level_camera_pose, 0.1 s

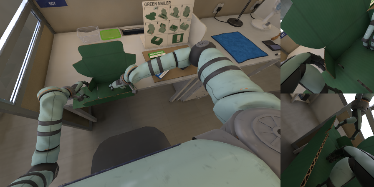R -114 538 304, -5 98 20, -99 -2 -11, 70, tips 10 -3 104, 16 80 106, 3 81 105. L -288 510 267, 21 97 12, 13 9 -99, 61, tips 13 -3 105, 18 -77 105, 3 -75 105. Base. Head -16 53. Camera 553, 4 89 45, 100 -5 0
R471635326495598520401498489070t500500500i500500500m500500500 L428628317521597512513509401061t500500500i500500500m500500500 B500500500 E500500

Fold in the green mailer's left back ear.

R472637326496598520401498488070t503501500i502501500 L437629317517597519508517402060i500502500
